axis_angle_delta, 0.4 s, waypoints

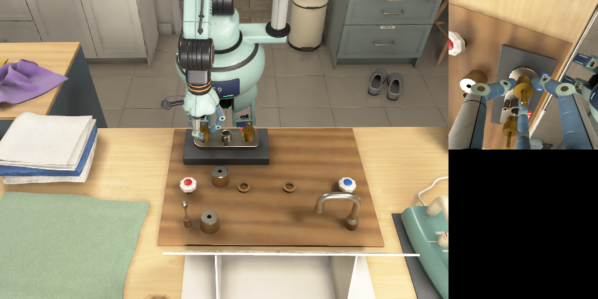R 409 -29 948, -1 0 -100, -97 25 1, 31, tips 0 -22 146, 21 12 146, -21 12 146. Base. Camera 1221 68 1738, -68 -3 -73, -2 100 -3

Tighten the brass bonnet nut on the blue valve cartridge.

position: 0.0 0.0 -0.1; rotation: -0.01 -0.02 -1.00 22.8; gripper: 1.5; thumb: 0.0 1.2 -0.5; index: -1.6 -0.9 -0.7; middle: 1.4 -0.8 -0.7
